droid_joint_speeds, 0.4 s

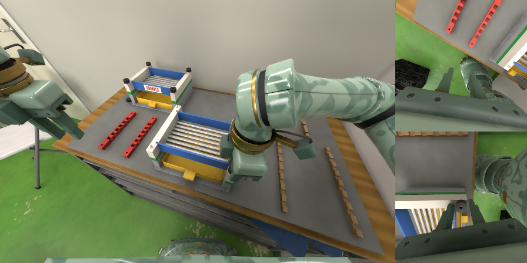R joints 97 29 -74 136 143 -128 -111, 322 -90 145, -1 0 -100, -100 10 1, 35. L joints 139 71 -105 129 153 -121 99, 375 300 220, 1 0 -100, -2 -100 0, 36. Torso joints 246. Base. Head 0 50. Camera 183 0 456, 64 0 -77, 0 -100 0

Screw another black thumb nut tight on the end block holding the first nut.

[0.00, 0.00, 0.00, 0.00, 0.00, 0.00, -0.03, 0.83, 0.00, 0.00, 0.00, 0.00, 0.00, 0.00, 0.00, 0.67, 0.000, 0.000, 0.000, 0.000, 0.00, 0.00]
